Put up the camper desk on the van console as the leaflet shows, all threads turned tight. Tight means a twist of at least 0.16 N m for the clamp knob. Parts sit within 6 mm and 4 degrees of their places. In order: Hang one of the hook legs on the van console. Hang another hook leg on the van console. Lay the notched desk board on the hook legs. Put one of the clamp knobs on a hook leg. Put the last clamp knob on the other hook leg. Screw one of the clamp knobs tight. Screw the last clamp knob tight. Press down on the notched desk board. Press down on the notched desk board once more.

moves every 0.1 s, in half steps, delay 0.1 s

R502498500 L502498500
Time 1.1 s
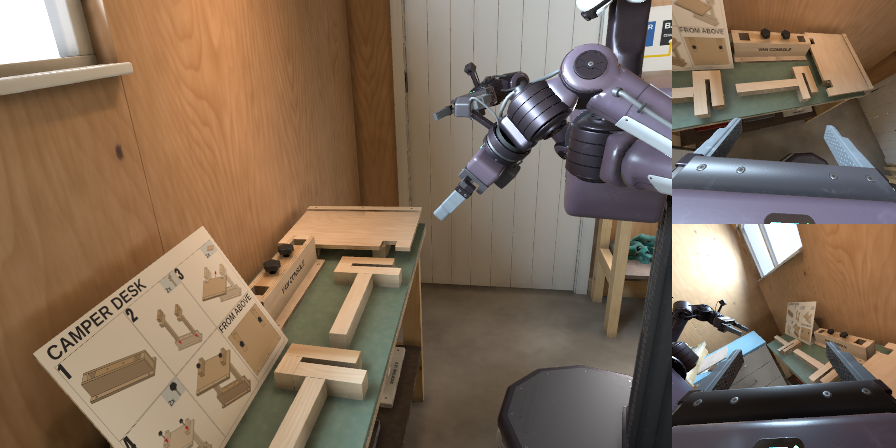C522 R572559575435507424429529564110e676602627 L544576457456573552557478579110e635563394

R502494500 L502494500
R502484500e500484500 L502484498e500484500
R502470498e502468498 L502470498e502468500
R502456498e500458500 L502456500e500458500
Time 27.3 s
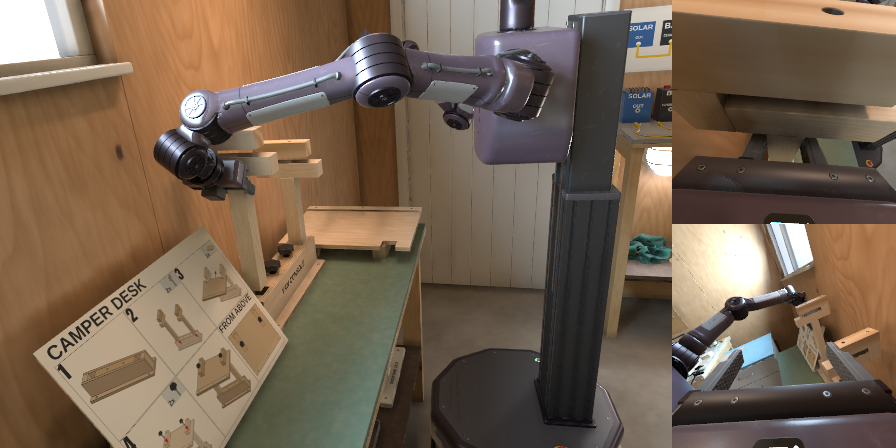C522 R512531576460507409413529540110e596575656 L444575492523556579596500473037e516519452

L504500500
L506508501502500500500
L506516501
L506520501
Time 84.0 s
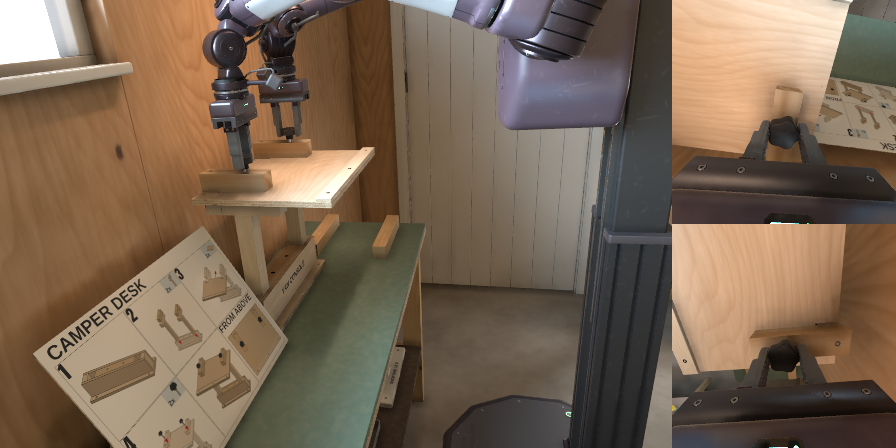C522 R465561552500600500404500527037e541475561 L448561489500600500479500402036e505478440

R506500501500606500500 L504500500500608500500
R506500499500606500500e492514495 L506500501500608500500
R504500498500606500500e495504492 L506500499500608500500e503500512
R504500498500604500500e495504490 L506500499500610498500e497512510
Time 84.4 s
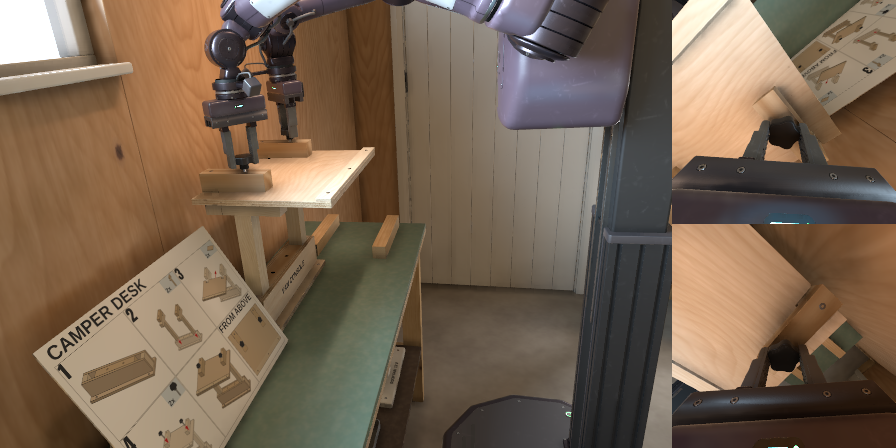C522 R466561552500600500461500592037e540479563 L448561489500600500410499457036e507474441

R502500498500604500500e495506490 L506500499500610498500e497512510
R502500498502606500500e493506489 L506500499500610498500e499508510
R504500498502606500500e493508489 L506500499500608498500e499504510
R504500498500606500500e493506489 L506500499500608498500e501506510
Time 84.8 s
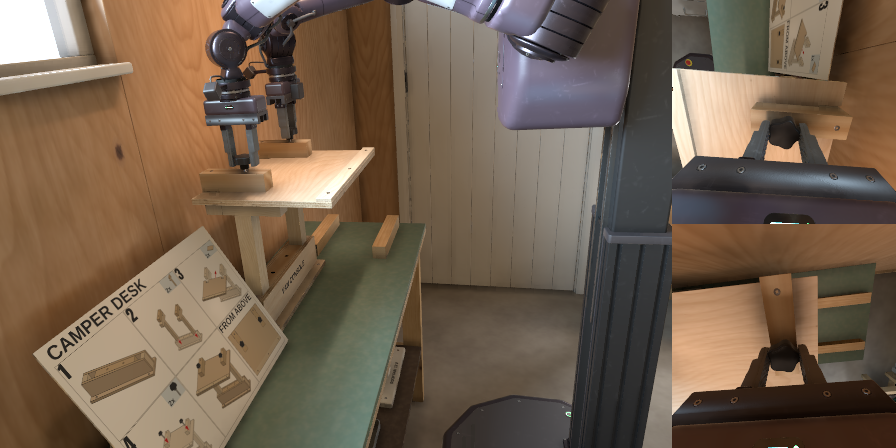C522 R466561552500600500539500592037e540478563 L448561489500600500408500539036e507474441

R504500498500606500500e493506487 L504500496500610500500e499508510
R504500498500606500500e491508487 L504500496500610500500e499508510
R504500498500606500500e491508487 L504500498500610498500e497510510
R504500498500606500500e491510487 L504500498500608498500e497508510
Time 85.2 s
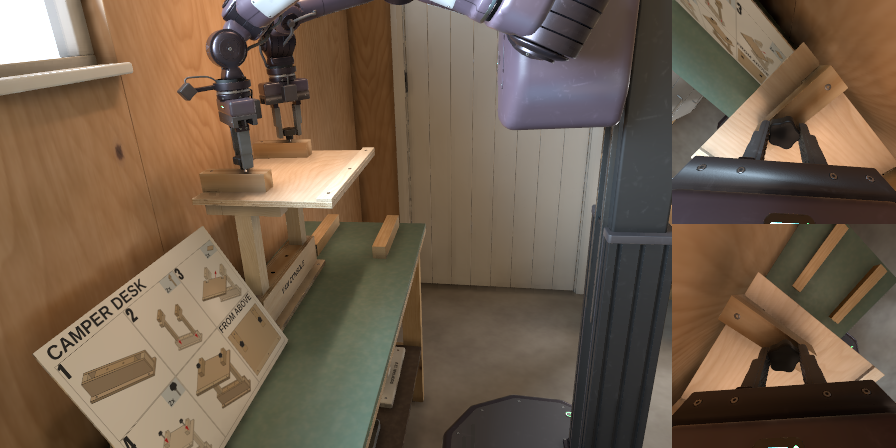C522 R465561552500600500594500535037e540478563 L449561489500600500466500594036e507474440

R504500498500606500500e491510487 L504500498500608500500e497508508
R504500498500606500500e491510485 L504500498500610500500e497506508
R504500498500606500500e491508485 L502500498502610498500e497508508
R504500500500604500500e491506485 L502500498502608498500e497508508
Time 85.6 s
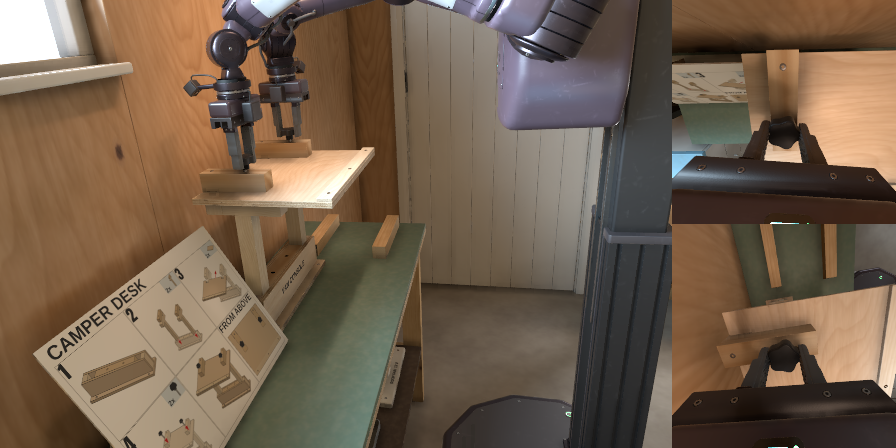C522 R465561552500600500594500466037e540479563 L449561489500600499538501593036e507474440

R504500500500604500500e491508485 L502500498500608500500e497508508
R502500500500606500500e491510487 L502500498500610500500e497510508
R504500500500606500500e493508487 L502500498500610498500e497508510
R504500500500606500500e493506489 L502500498500610498500e499508510
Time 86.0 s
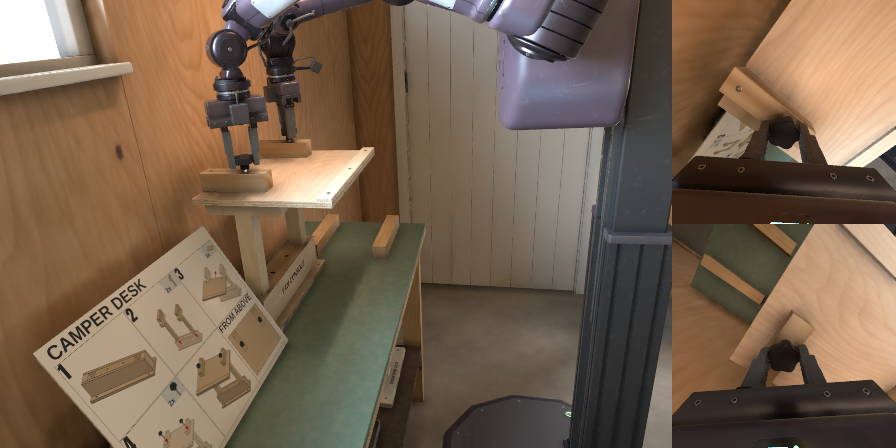C522 R465561552500600500532500405037e539479563 L448561489499600499597501525036e507474440

R504500500500598500513e495508492 L502500498500602498514
R504500500500562500500 L504500498500564498500e501506510
R504500500500522500500
hold
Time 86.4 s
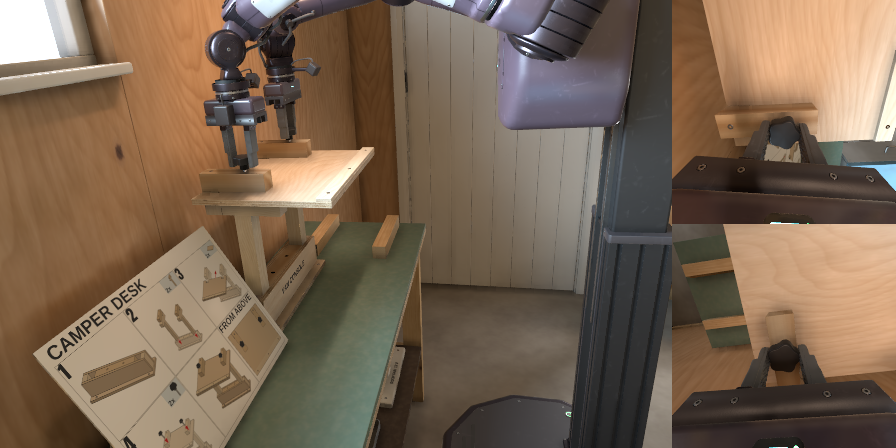C522 R465561552500600500467500406037e539479563 L448561489500600500590500457036e507473441

hold
L504498498
R506498499500492500500 L504498498500492500500
R506498499500454500500 L504498498500454500500
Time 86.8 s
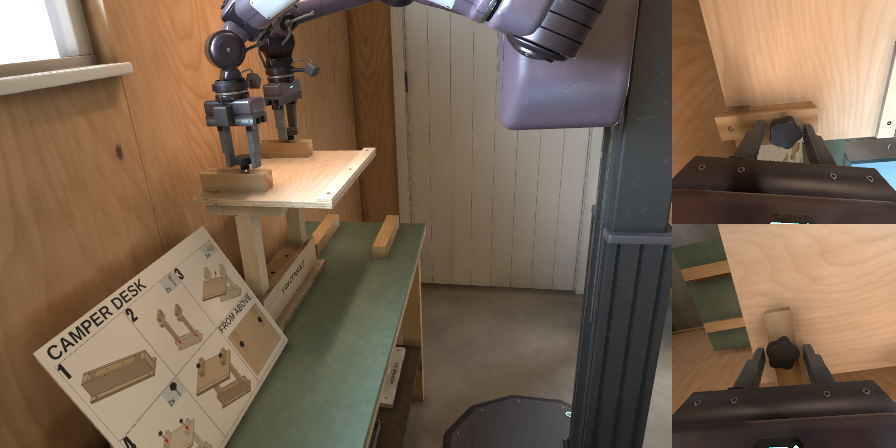C522 R465561552500600500465500406050e539479563 L448562488500600500590500456050e507474441

R506498499500412500500 L504498498500412500500
R504498498500394500500 L504498498500394502500
R502498498500392500500 L504500496500390502500
R504500498500390500500 L504500496500390500500e495516506
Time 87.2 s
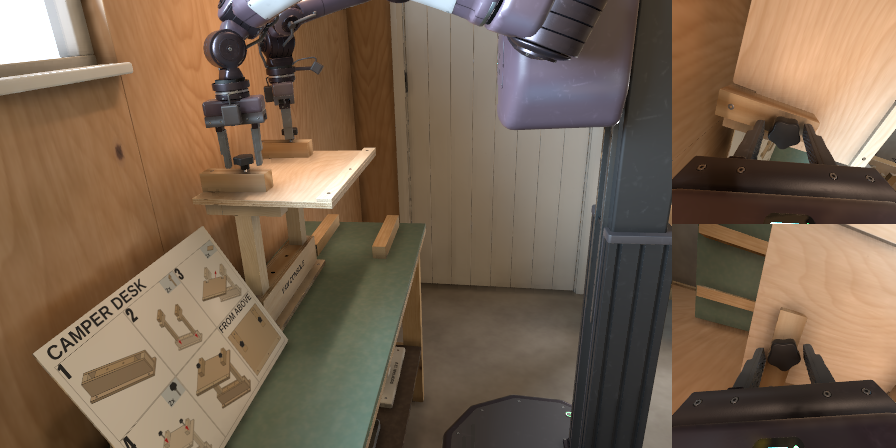C522 R465561552500600500520500402050e540477562 L448561489500600500599500510050e505477440

R504498498500390500500e497498490 L506500499500390500500e501506512
R506498501500390500500e494508495 L506498501500392500500e503504512
R506500501500392500500e494510495 L504498502500392502500e499508512
R504500500500390500500e495508494 L504498500500390502500e499508512
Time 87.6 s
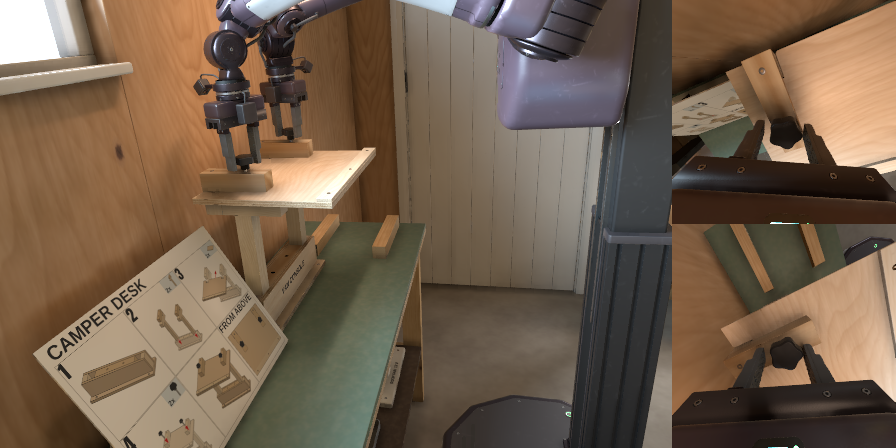C522 R465561551500600500586500449050e541474561 L449561488500600500559500581050e505478439

R504500498500390500500e495508492 L504500498500390500500e501506512
R504498498500390500500e495508494 L504500498500390500500e501506514
R504498500500392500500e495506494 L504498500500390500500e501508514
R504498500500392500500e495506494 L504498500500390500500e501510512
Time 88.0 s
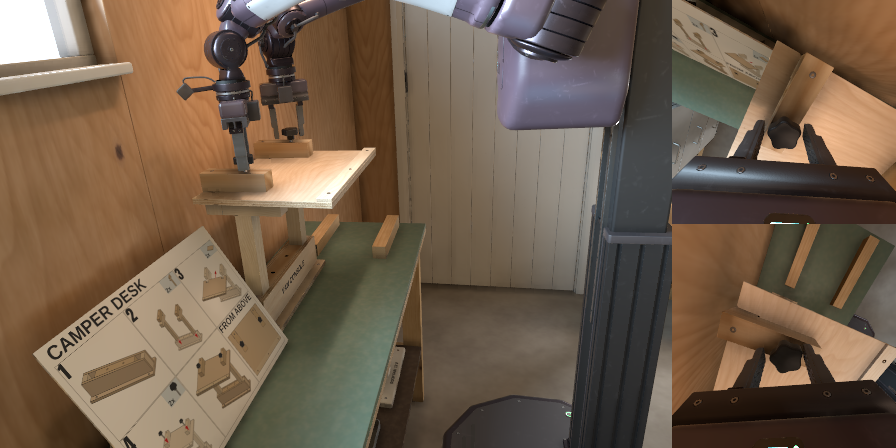C522 R465561551500600500595500530050e541475561 L448561489500600500479500598050e505478439

R504500500500390500500e495508494 L504500498500392500500e501506512
R504498500500390500500e495508494 L502500498500390500500e501504512
R504498500500390500500e495508494 L502498498500390502500e499508512
R504500498500390500500e495508494 L504498498500392502500e499508512
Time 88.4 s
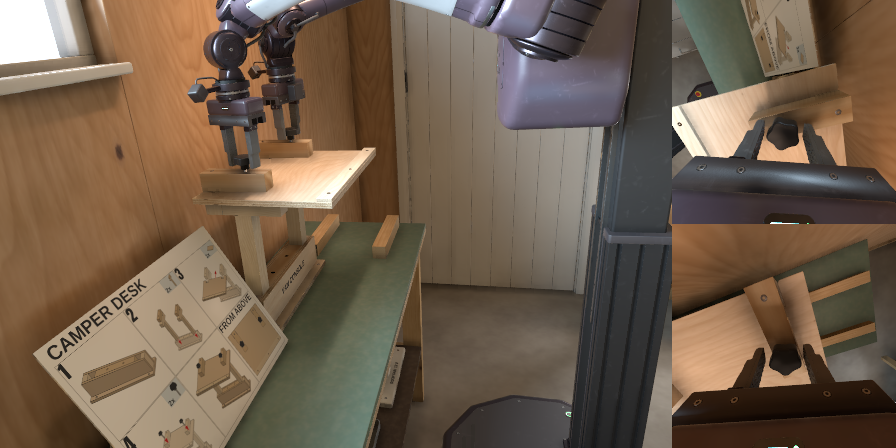C522 R465561552500600500542500591050e541474561 L448561489500600500413500550050e505478439

R504500498500392500500e495508492 L504500498500392500500e501506512
R504498500500392500500e493508491 L504500498500390500500e501506514
R504498500500390500500e493506491 L504498498500390500500e499508512
R504500500500390500500e493506491 L504498498500390500500e499508510
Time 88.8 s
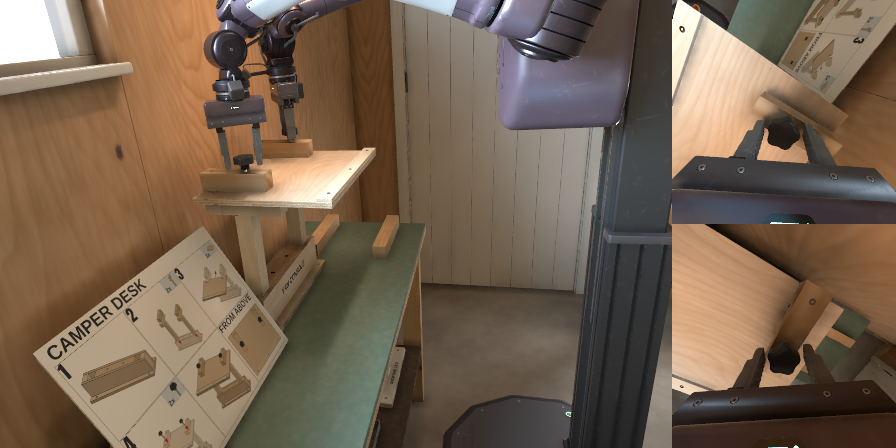C522 R465561552500600500461500592050e541474561 L448561489500600500405500469050e505478440

R504500498500390500500e495506492 L504500498500390500500e501508510
R504498498500390500500e495508490 L504500496500390500500e499506510
R504498498500398500500 L504498498500398500500e501506510
R504498500500438500500 L504498498500436500500
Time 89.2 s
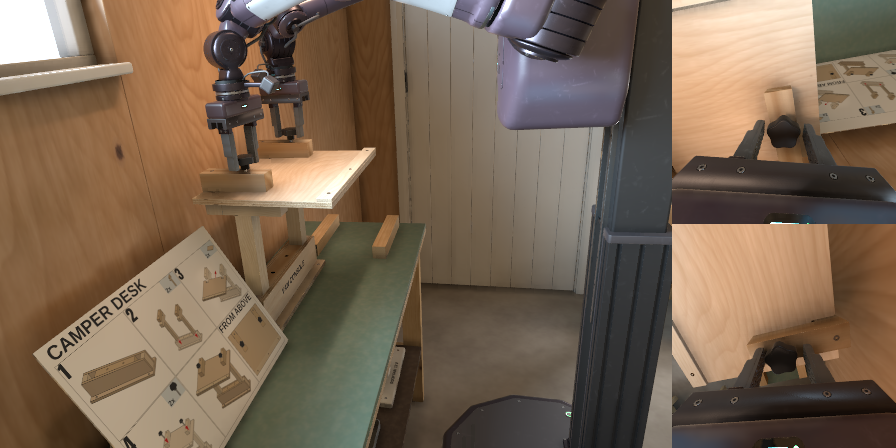C522 R465561552500600500405500532050e541474561 L448561489500600500459500409050e504479439

R504498500500478500500
hold
R504500498500502500497 L504500498500500500497
R504500498500502500500
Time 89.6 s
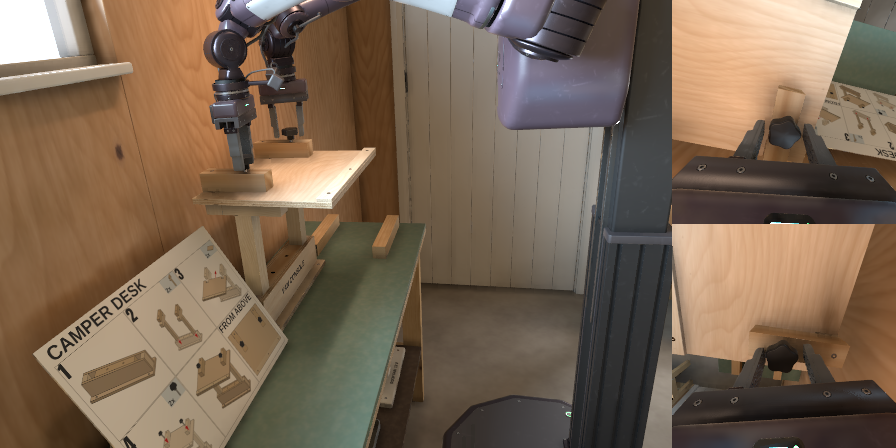C522 R465561552500600500400500504050e541473560 L448561489500600500486500401050e504479440

L504498498
R504498500500500500497
R504498500500500500497 L504498498500500500497
hold
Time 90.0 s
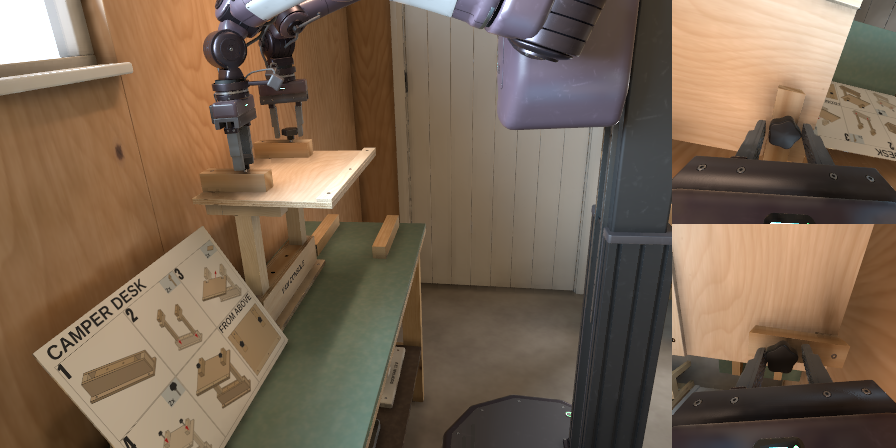C522 R465561552500600500400500504046e541473560 L448561489500600500486500401047e504479440

R504498500500500500497 L504500498500500500497
hold
R504500500500500500497 L504500498500500500497
L504498498
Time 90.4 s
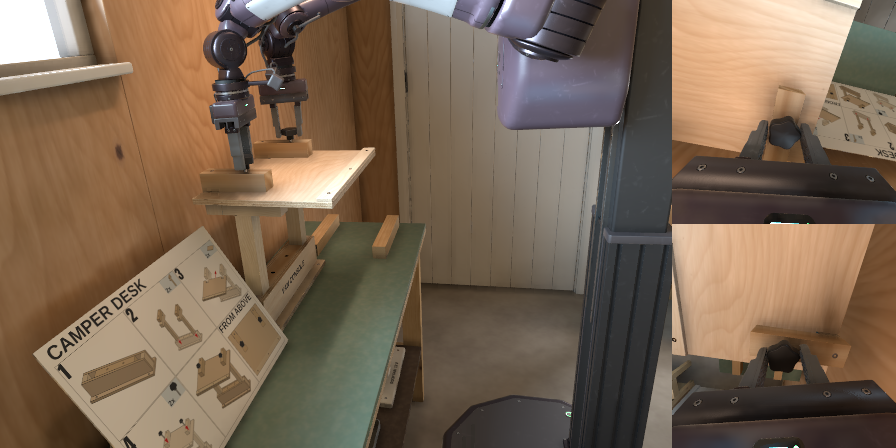C522 R465561552500600500400500504041e541473560 L448561489500600500486500401041e504479440

R504500498500500500497 L504498498500500502497
hold
R504498498500500500497 L504498498500500500497
hold
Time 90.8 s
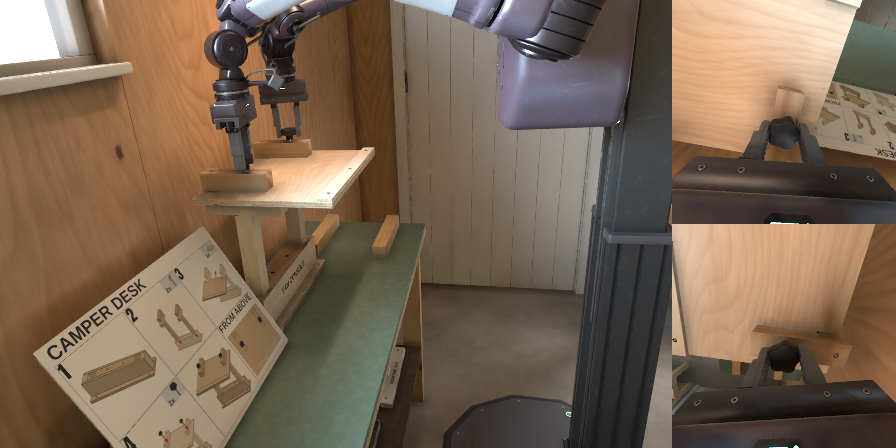C522 R466561552500600500400500504037e541473560 L448561489500600500486500401036e504479439

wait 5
L504496498
hold
hold
R504498498500546500500 L504496498500546500500
R504498498500592502500 L506496499500592500500
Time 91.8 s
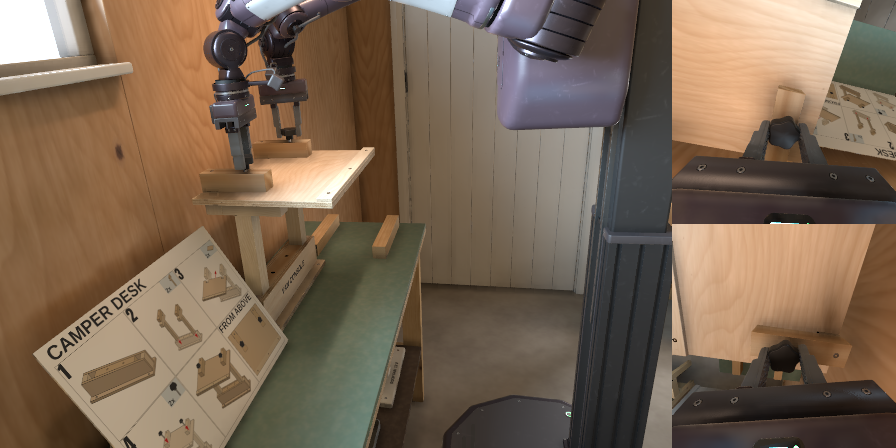C522 R465561552500600500400500509037e541473560 L448561489500600500481500402036e504479439

R504498500500608502500 L506496501500608500500
R504500500500610500500 L506498501500610500500
R506500499500610500500 L506498501500610498500
R506500499500608500500e493512493 L506498499500610498500e505498514
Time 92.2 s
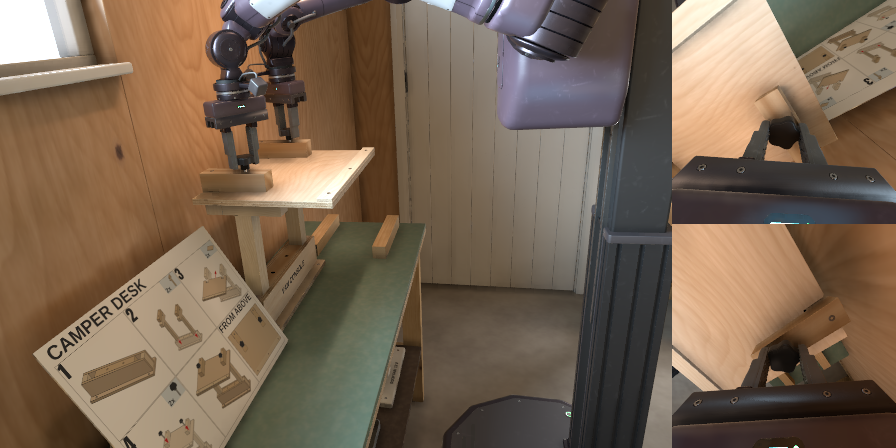C522 R465561552500600500439500579037e540478562 L448561489500600499415499447036e506475440

R504500498500608500500e493504487 L506498499500610500500e499506508
R504500498500608500500e493508487 L506498499500610498500e497508508
R504500498500608500500e493508489 L506498499500608498500e497508508
R504500498500610500500e493506487 L508498499500608498500e499506508
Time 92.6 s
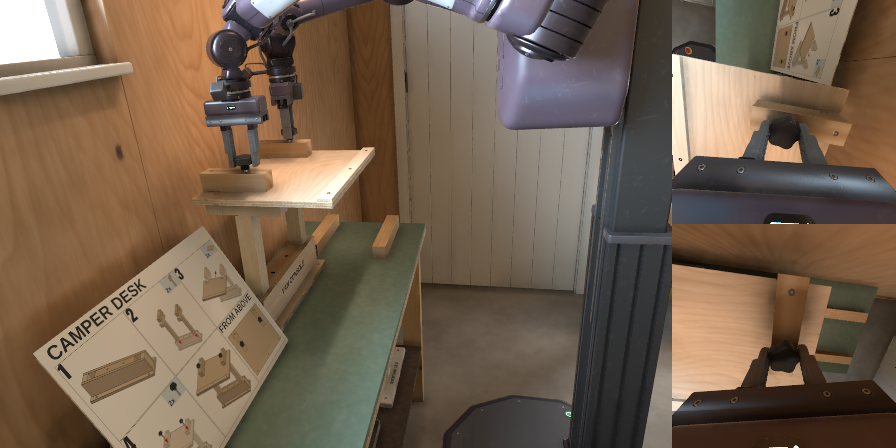C522 R465561552500600500517500599037e540479563 L449561489500600499404500527036e507474441

R504500498502610500500 L508498499500610498500e499508508
R504500496502608500500e491510487 L506498499500610498500e501508508
R506500499500608500500e493502487 L506498497500610498500e499506508
R506500499500608500500e493504487 L506498497500610498500e499508508
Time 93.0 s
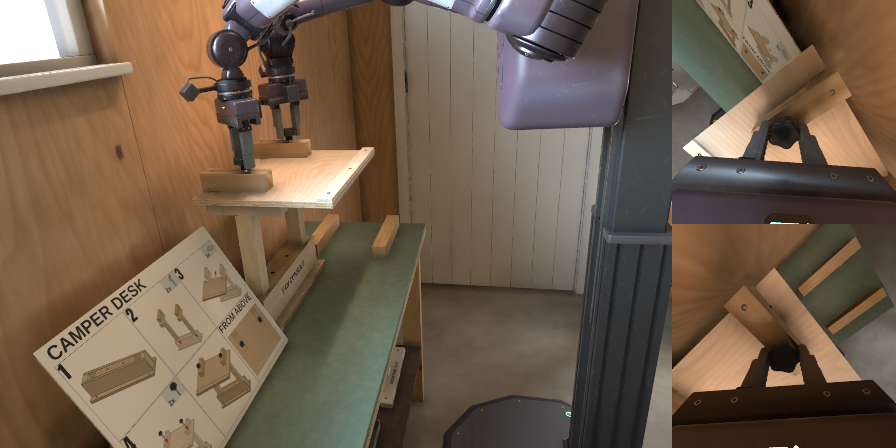C522 R465561551500600500584500554037e540479563 L449561489500600499456500590036e507474440

R504500500500610500500e491510487 L506498497500610498500e499508508
R504500500500610500500e491510487 L506498497500610500500e497508508
R504500498500610500500e491508487 L506498497500610500500e499506508
R506500499500608500500e491508485 L506498497500608498500e497508508
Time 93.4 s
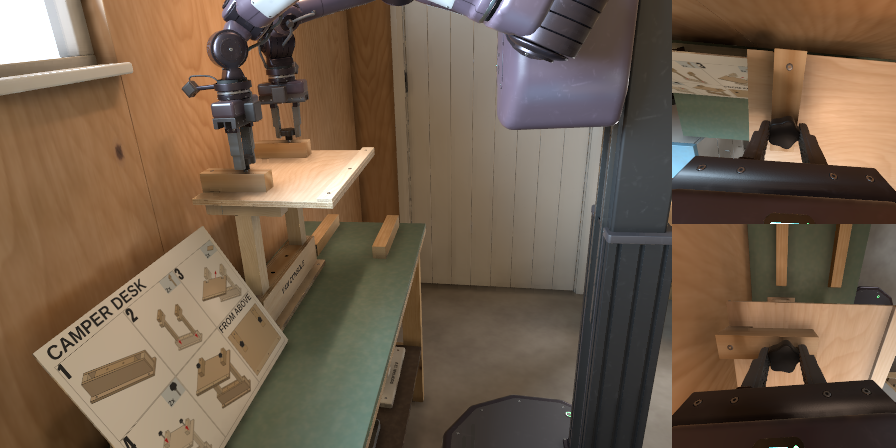C522 R465561551500600500597500474037e540479563 L449561489499600499537501593036e507474440

R506500499500608500500e491510485 L506498497500608498500e497508510
R504500500500610500500e491510487 L504498496500610498500e499508510
R504500500500610500500e491510487 L504498496500610498500e499508510
R504500500500608500500e491508487 L504498496500610498500e499508510
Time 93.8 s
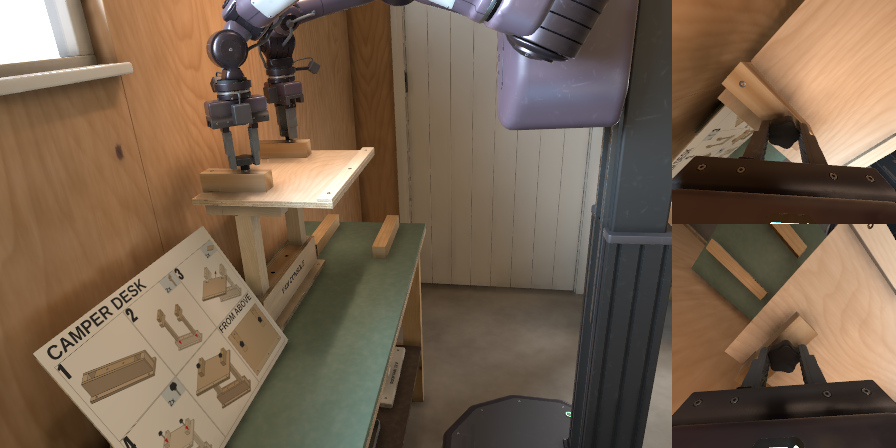C522 R465561551500600500546500411037e540479563 L449561488499600499594501534036e507474440

R506500501500608500500e493508489 L504498496500608498500e499508512
R506500501500602500513e493508489 L504498496500602498514e499508512
R506500501500564500500 L504498496500564498500
hold
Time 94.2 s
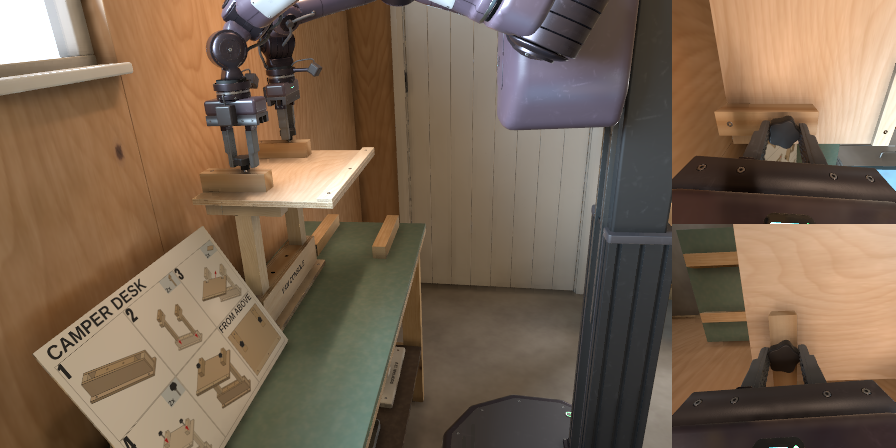C522 R465562551500600500472500404037e540479563 L448561488499600500591501460036e507474440

hold
R504498500500500500500 L504500498
hold
R504500498500492500500 L502500498500492500500
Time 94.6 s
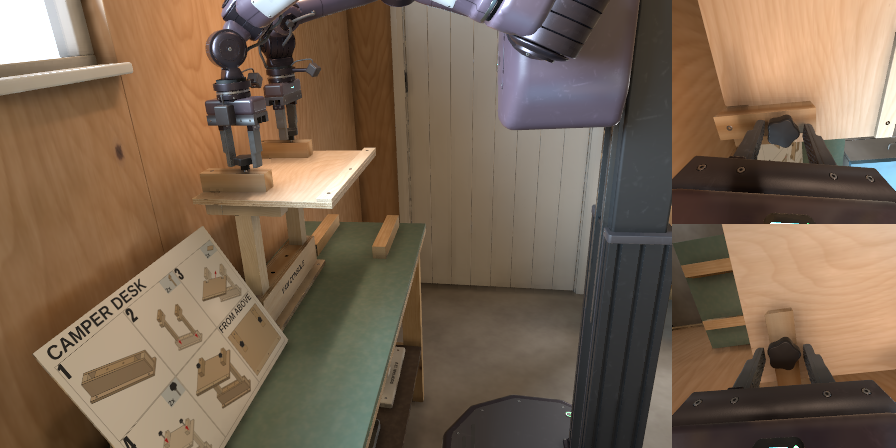C522 R465561552500600500468500405050e539479563 L449561488500600500590500456050e507473440

R504500498500454500500 L504498498500454500500
R504498498500412500500 L506498499500412500500
R504498496500394500500e500480478 L504500498500394500500
R504498498500392500500 L504500498500392500500
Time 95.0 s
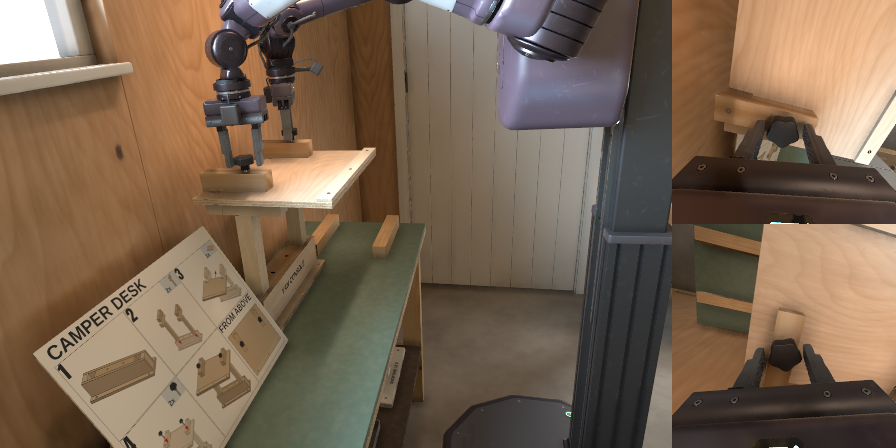C522 R465562551500600500513500401050e540478562 L449561488500600500600500500050e506476439

R506498501500390500500e495500488 L506498499500390502500e495514508
R506498499500390500500 L506498499500390502500e499504510
R504498500500392500500e493508493 L504498500500392500500e503502512
R504498500500390500500e493512493 L504498500500390500500e501504514
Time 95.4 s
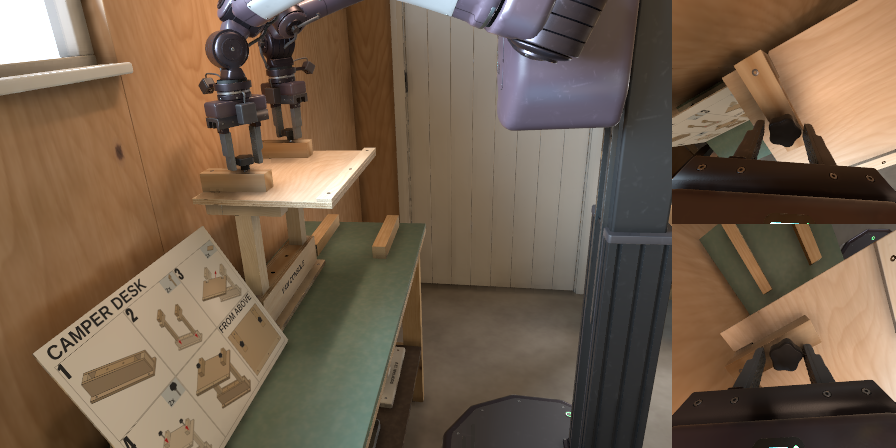C522 R465562551500600500582500443050e541474560 L449561488500600500567500574050e505478438

R504500500500390500500e493510493 L504500500500390500500
R504500498500390500500e495508494 L504500500500390500500e497510512
R504500498500392500500e495506494 L502500498500390500500e503502512
R506500501500390500500e495508494 L504498498500392502500e501504512
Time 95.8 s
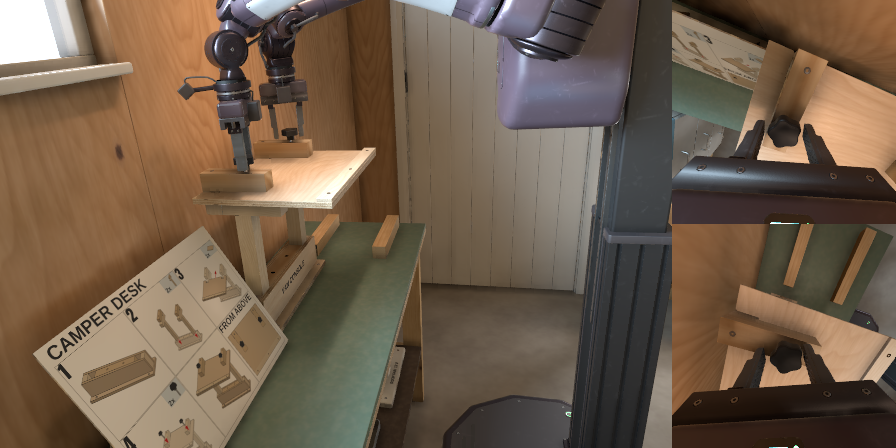C522 R465562551500600500597500523050e540475561 L449561489500600500489500599050e504479439

R506498501500390500500e493510493 L504498498500392502500e499508512
R504498500500392500500e493508491 L504498498500390500500e501506514
R502498500500390500500e493506491 L504500498500390500500e501506516
R504498498500390500500e495506492 L502500498500390500500e499508514
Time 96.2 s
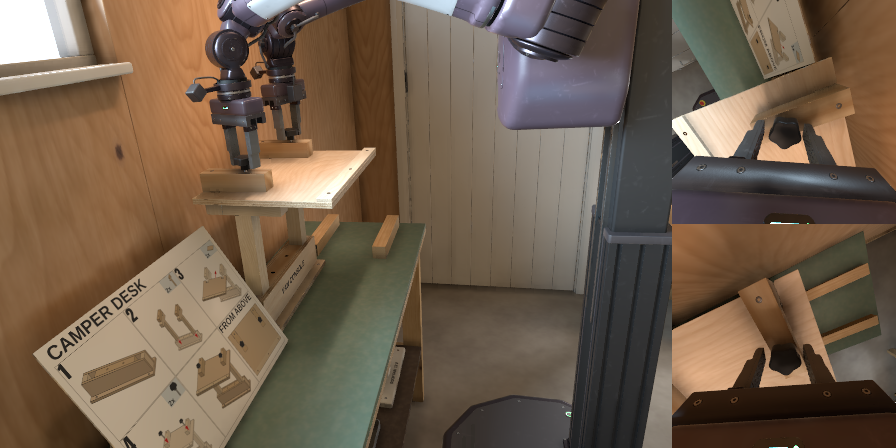C522 R465562552500600500548500588050e540475561 L449561489500600500419500559050e504478439

R504500498500392500500e495508494 L502498498500390500500e501508512
R504500500500390500500e495510494 L504498498500390500500e501506512
R504498500500390500500e495508492 L504498498500390500500e501506512
R504498500500390500500e493508491 L504500498500390500500e499508512
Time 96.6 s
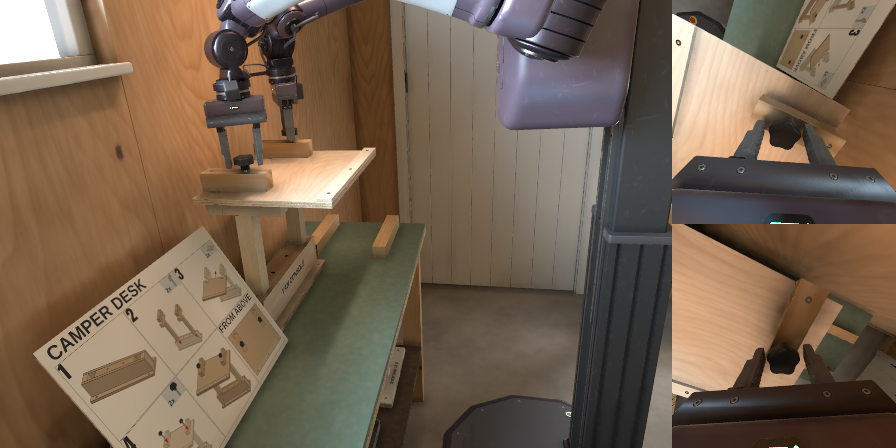C522 R465562552500600500467500594050e540475561 L449561489500600500402500479050e505478439

R504498498500390500500e493506491 L504498498500392500500e499508510
R504500498500392500500e493506491 L504500498500392500500e499506510
R504500498500392500500e495506490 L504500498500390500500e501504512
R504498500500398500500 L504500498500398500500
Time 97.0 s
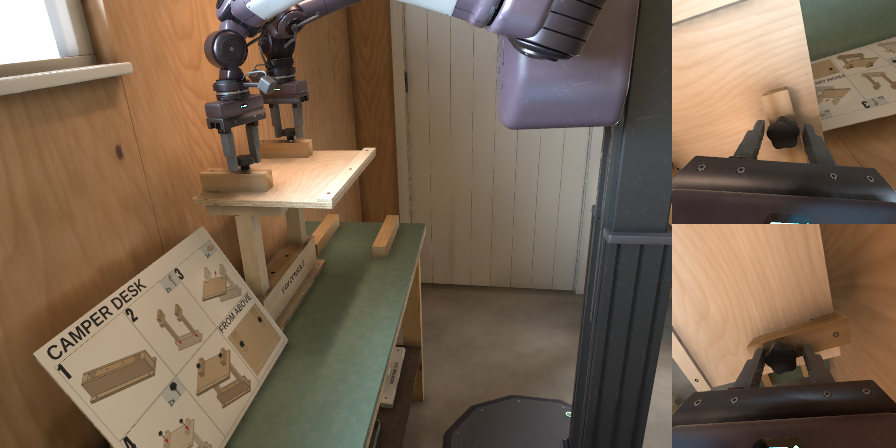C522 R465562551500600500408500539050e541474561 L449561489500600500450500414050e504478439

R504498500500436500500 L504498498500436500500
R504498500500478500500
hold
R502498500500502500497 L504498498500500502497
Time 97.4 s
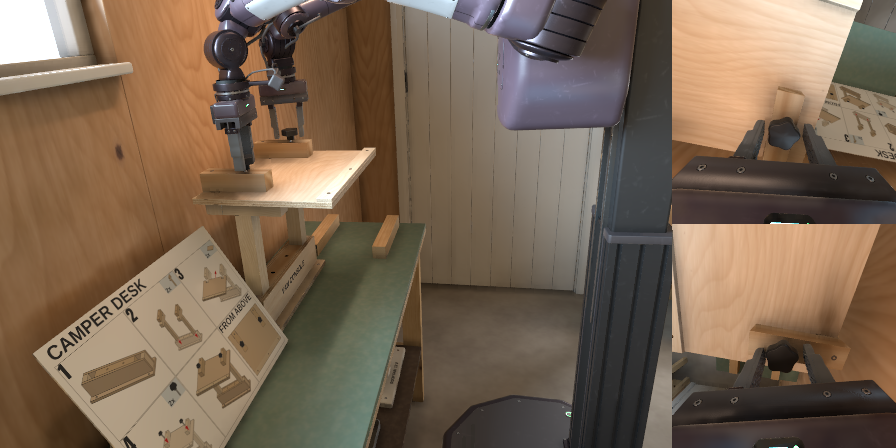C522 R465562551500600500400500500050e541473560 L449561489500600500486500401050e504480439

Le501498510
hold
R506500499500500500497
L504500498500500500497
